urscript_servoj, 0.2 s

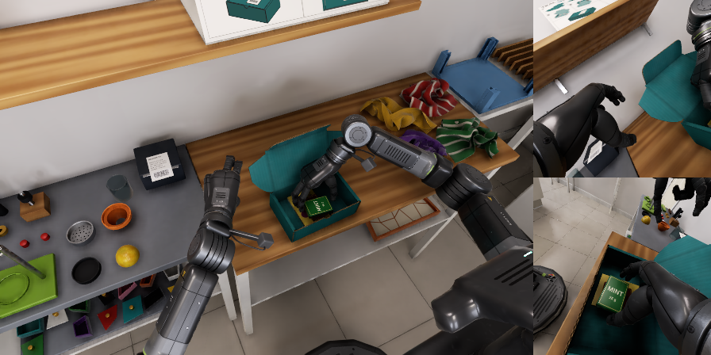R joints 83 26 -61 79 102 -83 -28, 514 -44 48, -23 3 -97, 15 99 0, 81, tips 15 -2 124, 24 94 125, 7 95 126, -10 41 65, -21 39 58. L joints 66 55 -45 116 44 -39 34, 589 159 167, 60 -34 -72, -63 36 -69, 70, tips 15 -4 125, 24 -89 126, 6 -89 126, -10 -40 66, -21 -39 59. Torso joints 203. Base. Camera 135 305 833, 53 -27 -81, -44 -90 1
servoj([1.4416, 0.4576, -1.0678, 1.3744, 1.7773, -1.4521, -0.4834]) # right
rq_move(39) # right
set_thumb([0.015, -0.002, 0.124]) # right
set_index([0.024, 0.094, 0.125]) # right
set_middle([0.007, 0.095, 0.126]) # right
set_ring([-0.010, 0.041, 0.065]) # right
set_little([-0.021, 0.039, 0.058]) # right
servoj([1.1434, 0.9643, -0.7930, 2.0297, 0.7599, -0.6764, 0.6003]) # left
rq_move(69) # left
set_thumb([0.015, -0.004, 0.125]) # left
set_index([0.024, -0.089, 0.126]) # left
set_middle([0.006, -0.089, 0.126]) # left
set_ring([-0.010, -0.040, 0.066]) # left
set_little([-0.021, -0.039, 0.059]) # left
set_torso([0.203])
set_base([0.000, 0.000, 0.0000])

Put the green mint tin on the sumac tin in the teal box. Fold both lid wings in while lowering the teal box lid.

servoj([1.4707, 0.4575, -1.0540, 1.3822, 1.7916, -1.4775, -0.4566]) # right
set_thumb([0.015, -0.001, 0.124]) # right
set_index([0.024, 0.095, 0.125]) # right
set_middle([0.007, 0.094, 0.126]) # right
set_little([-0.021, 0.039, 0.060]) # right
servoj([1.1492, 0.9403, -0.7974, 2.0189, 0.7458, -0.6873, 0.6020]) # left
rq_move(68) # left
set_index([0.024, -0.089, 0.125]) # left
set_middle([0.006, -0.090, 0.126]) # left
set_ring([-0.010, -0.040, 0.065]) # left
